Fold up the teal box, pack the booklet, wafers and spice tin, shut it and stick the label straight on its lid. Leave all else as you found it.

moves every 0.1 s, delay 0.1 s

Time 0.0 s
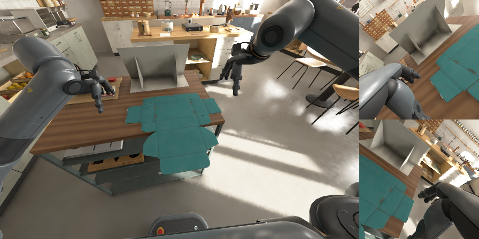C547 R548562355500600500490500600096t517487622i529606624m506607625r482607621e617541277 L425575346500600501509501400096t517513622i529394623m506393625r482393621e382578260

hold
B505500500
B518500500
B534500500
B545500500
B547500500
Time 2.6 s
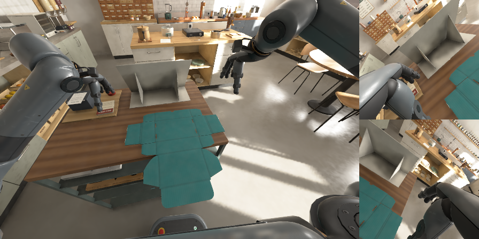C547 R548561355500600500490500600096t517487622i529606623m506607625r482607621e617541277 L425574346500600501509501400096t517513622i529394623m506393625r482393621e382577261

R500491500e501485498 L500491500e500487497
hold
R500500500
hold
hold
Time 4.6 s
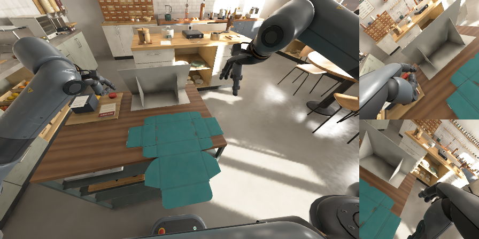C547 R548562355500600500490500600096t517494623i530611622m506615623r481615618e617541276 L425575346500600501509501400039t528418588i531373612m506351606r478356597e382578260

Rt498533502i501506497m500514494r499514493 Li501491493m500496496
Rt501535498i501506497m500514493r499513492 Li501491492
Rt504536492i501506497m500514492r499513491 Li501493493
Rt506534488i501506497m500511493r499512490 Lt500500501i501495495
Rt507531485m500508496r499511490 Lt500500502
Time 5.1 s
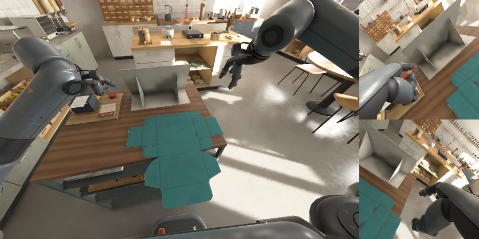C547 R548562355500600500490500600064t519546619i530615620m506637612r479636605e617541276 L425575346500600501509501400046t528418588i533363604m506347602r478356597e382578260

Rt507527481i501506497m500505497r499508492 Lt500500503i501495495
Rt507524478i501506496m500504497 Lt500500503i501496495
Rt505518479i501506496m500505497 Li501496495
Rt503511486i501506496 Li500498498
Rm500503498 Lt500500501
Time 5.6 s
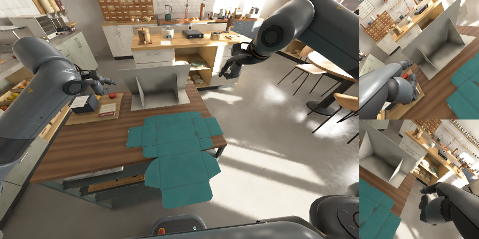C547 R548562355500600500490500600037t528581589i531622615m506647607r478644598e617541276 L425575346500600501509501400050t528418592i533356596m506347602r478356597e382578260

Ri501506496m500504497 Li500501500
R499500500500500501500i501506496 Li500499498
R496501498499501503500i501505496m500503498 Lt500500501i500497497
R492502497497502506500i501505496m500503497 Li501496495
R488503495495502510500i501505496 Li500498497
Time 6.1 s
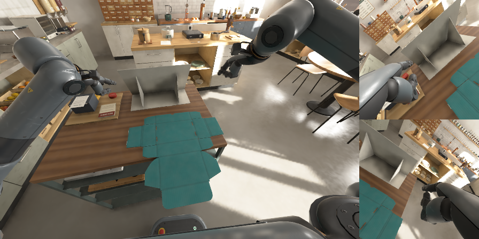C547 R547563354496600499492501600040t528583587i531627612m506651603r478644598e617542277 L425575346500600501509501400050t528418593i534355595m506347602r478356597e382578260

R484503493494503513500 Li500501501
R481502492492504517500t500500501i501505495e501503499
R478501490490506520500t500500502i501505495e501504499 Li500502502
R476499489488508523500t500500503i501505495e501503498
R473496488485509526500t500500503e501506499
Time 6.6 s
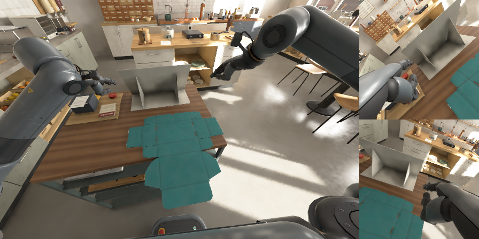C547 R535563349463592485498516599044t528583589i532633607m506653601r478644598e618544276 L425575346500600501509501400049t528418593i533357596m506347602r478356597e382578260

R472492489482511528500i501505495e501508500 L500499500
R473487490478513531500i501505495e501510500
R475482492475515533500e502510498
R478477496472517534500i501505495e502510498
R483473501468518535500i501504495e501509498
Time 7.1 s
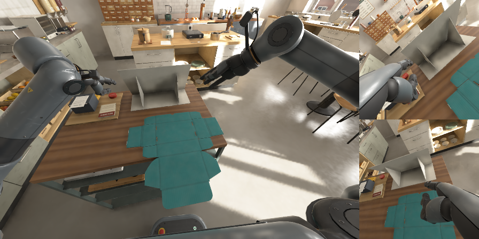C547 R519554344416545471501556583047t528582592i533639601m506653601r478644598e618549276 L425576346500600501509501400049t528418593i533358597m506347602r478356597e382578260

R489470507463519537500i501504495e501510497
R496470514459520537500i500502497e502512497
R505470522455521538500t500500501e503512497
R514473529452521539500e503512494
R521479536448520540500t500499501e502514495
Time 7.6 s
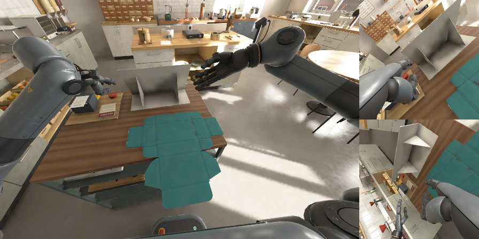C547 R518535354406467503468592525049t528582592i533643596m506653601r478644597e619554274 L425575346500600501509501400049t528418593i533358597m506347602r478356597e382578260

R524486541444521542500e502513495
R519494541442521542500e501511497
R507503533445519538500
R493509520451517532500
R485515509455515528500
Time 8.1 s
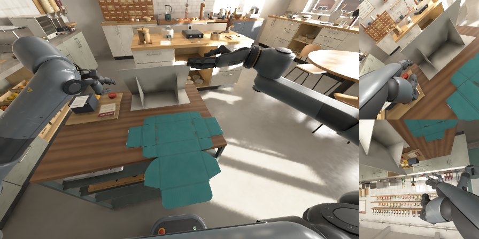C547 R526533375458461582411535471050t528582593i533643596m506653601r478644597e619560273 L425575346500600501509501400049t528418593i533358597m506347602r478356597e382578260

R483520501457515525500
R485526497459515523500
R488529496461515521500
R493530498464516518500
R498530501467518514500e493505511
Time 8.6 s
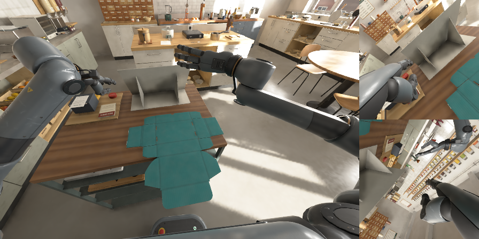C547 R521548376487514598402484489050t528582593i533643596m506653601r478644597e617563276 L425575346500600501509501400049t528418593i533358597m506347602r478356597e382578260

R501530502470518510500e491509513
R503531501472517506500e489509515
R503531499474516503500e488508516
R503532494474514500500e487507516
R503533488474513498500e487508515
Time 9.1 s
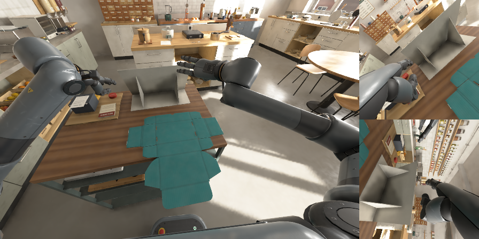C547 R523567375512561578407479530050t528582593i533643596m506653601r478644597e612568284 L425575346500600501509501400049t528418593i533358597m506347602r478356597e382578260

R506534484474512497500e489508512
R513536482473512497500e492508507
R524538480472512497500e497509500
R533540478471512498500e501511494
R538539476471512500500e504513489
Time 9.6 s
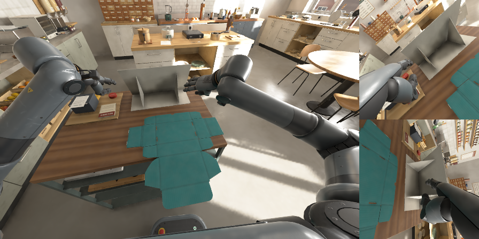C547 R535591362529591529417509555050t528582593i533643596m506653601r478644597e609573286 L425575346500600501509501400049t528418593i533358597m506347602r478356597e382578260

R538534476473511501500e506513486
R535528477476509501500e506510486
R530522478480508501500e505509487
R524517480483506501500e505506488
R519513483486505501500e504504491
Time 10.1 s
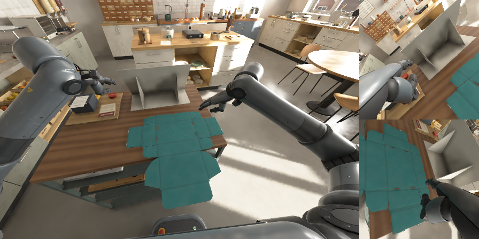C547 R550603350528596491425528559050t528582593i533643596m506653601r478644597e612578278 L425575346500600501509501400049t528418593i533358597m506347602r478356597e382578260

R515509487490504501500e503503493
R510506490493502500500
R505503494496501500500
hold
hold
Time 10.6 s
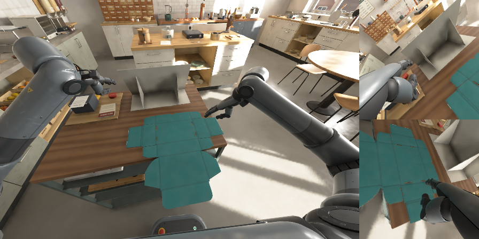C547 R555606345527594479427534559050t528582593i533643596m506653601r478644597e613579276 L425575346500600501509501400049t528418593i533358597m506347602r478356597e382578260

hold
R500502500 L501505497499502500500
R500504500 L503511494498504501500
R500508501 L506519490496508501500
R500511501 L508526486494511501500
R500515501 L509531484493513501500
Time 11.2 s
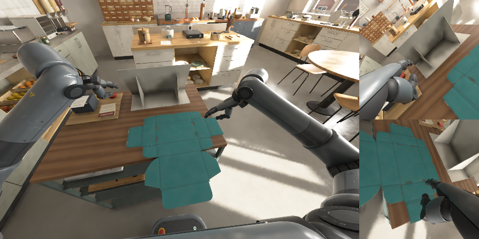C547 R555608345527594479427534559050t528582593i533643596m506653601r478644597e613580275 L427581343499600497500497400049t528418593i533358597m506347602r478356597e381581257

R500517501 L510532485493513502500
R500520501 L511533485492513502500
R500521501 L510533486492513502500
R500521502 L510533487492514501500
R500519503500500500500 L510534487493514501500
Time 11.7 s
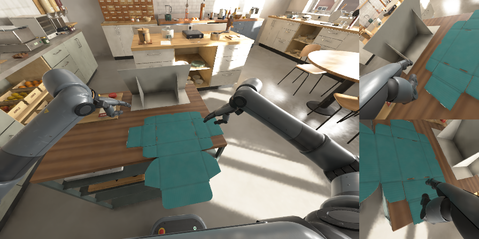C547 R555618346527594479427534559050t528582593i533643596m506653601r478644597e613583273 L432599335493598484476482404049t528418593i533358597m506347602r478356597e382585252

R500518502 L510533488493513502500
R499516502 L511533489493513502500
R500514502 L511532490493512501500
R500512501 L510532492493511501500
R499509501 L507531496495509501500
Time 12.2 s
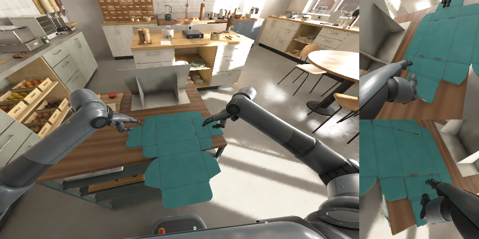C547 R554627347527594478427534559050t528582593i533643596m506653601r478644597e611586273 L437616328485595474455469416049t528418593i533358597m506347602r478356597e383589251

R500507501 L504529499497506501500
R500505501 L501525501
R500504500 L500519502
L500512501
R500501500 L500506500
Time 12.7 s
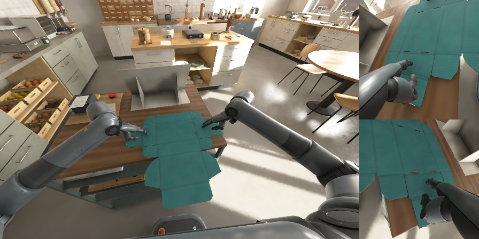C547 R554630348527594479427534559050t528582593i533643596m506653601r478644597e611587273 L439630328481594471449465421049t528418593i533358597m506347602r478356597e385592250

R500501500 L500503500
hold
hold
Lm500499500
hold
R500501499 L499501499
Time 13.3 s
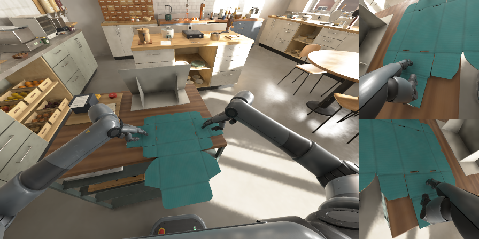C547 R554631348527594479427534559050t528582593i533643596m506653601r478644597e611587273 L439631328481594471449466421050t528418593i533358597m506346601r478356597e385592250

R501502499 L499502499
R501503499 L499503499m500498497
R501503499 Lm500496494
Rm500499502 Lm500496494
Rm500497504 L500501500m500498496
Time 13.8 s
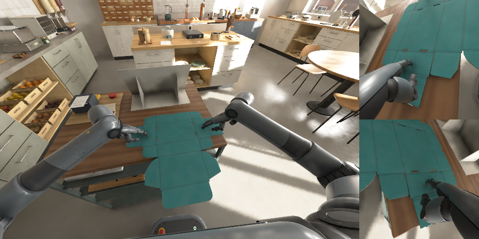C547 R555632347526594479427534559050t528582593i533643596m506654600r478644597e611588272 L438632328482594471449466421052t528418593i533358597m506342595r478356597e385592250

Rm500496505 Lm500503504
Rm500496505 Lm500505506
R501502500m500496505 Lm500505507
L500501500m500507509
R501503500m500498502 L500503499
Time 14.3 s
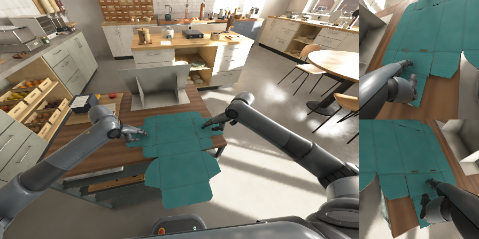C547 R555632348526594480426533559050t528582593i533643596m506653602r478644597e611588272 L438632328482594472449466421050t528418593i533358597m506345599r478356597e385592250

Rm500502496 Lm500509510
R501503499m500504494 L499503499m500510511
Rm500504494 Lm500509510
Rm500501499 Lm500507507
Rm500497504 Lm500502502
